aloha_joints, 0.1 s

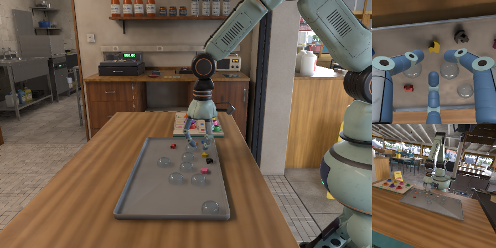R joints -18 28 104 -3 41 -54, 457 157 50, 1 0 -100, 26 97 1, 35, tips 0 -26 147, 22 13 146, -23 13 146. Torso joints 287. Base. Camera 177 991 389, 36 -89 -30, -93 -37 -1
[-0.322, 0.494, 1.811, -0.058, 0.711, -0.945, 0.25, 0.000, -0.026, 0.147, 0.022, 0.013, 0.146, -0.023, 0.013, 0.146, 0.287, 0.000, 0.000, 0.000]

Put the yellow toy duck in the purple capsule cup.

[-0.321, 0.503, 1.813, -0.057, 0.701, -0.947, 0.25, 0.000, -0.026, 0.147, 0.022, 0.013, 0.146, -0.024, 0.013, 0.147, 0.287, 0.000, 0.000, 0.000]
